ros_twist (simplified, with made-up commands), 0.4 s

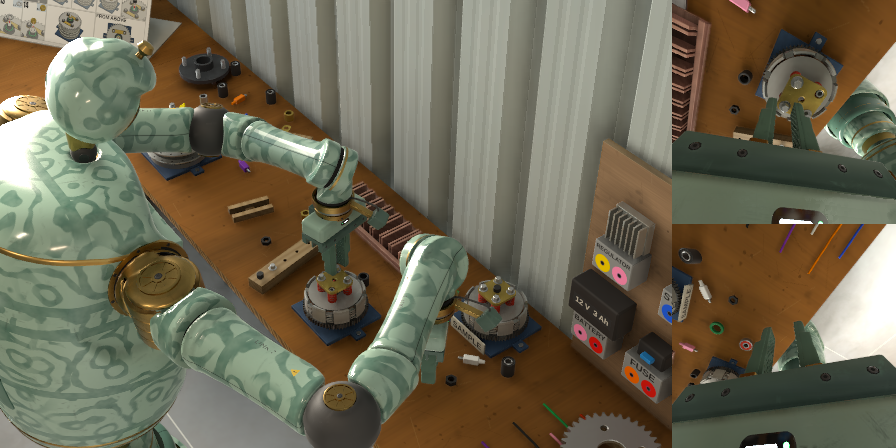R 401 -403 151, -1 0 -100, -71 -71 0, 26. L 448 -87 99, 0 0 -100, -97 -23 0, 20. Base. Camera -287 -1234 1363, 41 64 -65, 82 -57 -4

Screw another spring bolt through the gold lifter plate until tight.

right_twist: {linear: {x: 0.000, y: 0.000, z: 0.000}, angular: {x: 0.00, y: 0.00, z: 0.00}}
right_gripper: {position: 0.026}
left_twist: {linear: {x: -0.002, y: 0.000, z: 0.000}, angular: {x: 0.00, y: 0.00, z: 0.43}}
left_gripper: {position: 0.020}
cmd_vel: {linear: {x: 0.000, y: 0.000}, angular: {z: 0.000}}
